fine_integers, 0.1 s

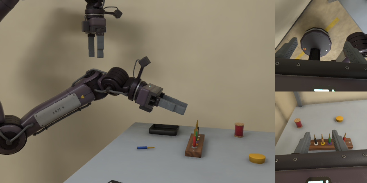R 665 -363 103, 76 -56 -34, -60 -80 0, 50. L 503 -45 250, 0 0 -100, 0 -100 0, 110. Camera 244 -1044 265, 38 91 -14, 92 -39 0
66517,-36348,10315,21934,-7302,15448,5012,50309,-4497,25032,-31394,9,18,11000

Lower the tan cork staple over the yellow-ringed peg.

66404,-36266,10707,21909,-7319,15436,5162,50313,-4514,25023,-31405,9,3,11000
